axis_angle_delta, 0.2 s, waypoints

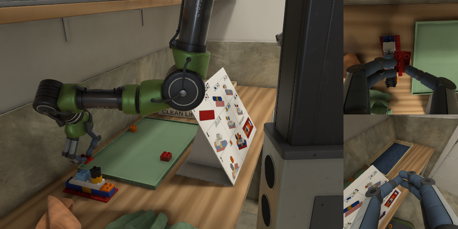R 479 -86 371, 79 26 -56, 28 -96 -6, 0, tips 0 -4 145, 12 4 146, -12 5 146. L 174 586 95, 3 0 -100, 86 -50 3, 14, tips 0 16 129, 12 -16 131, -12 -15 130. Base. Camera -594 292 544, 93 3 -38, 1 -100 -4

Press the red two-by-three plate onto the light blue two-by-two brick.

right position: 0.1 0.0 0.0; rotation: -0.76 0.55 0.34 0.3; thumb: 0.0 0.1 0.0; index: 0.0 0.1 0.0; middle: 0.0 -0.1 0.0
left position: -3.0 0.8 0.7; rotation: 0.00 0.18 0.98 8.6; gripper: 0.0; thumb: 0.0 -1.3 -0.8; index: 0.0 1.0 -0.5; middle: 0.0 1.0 -0.5
base: 0.0 0.0 0.0
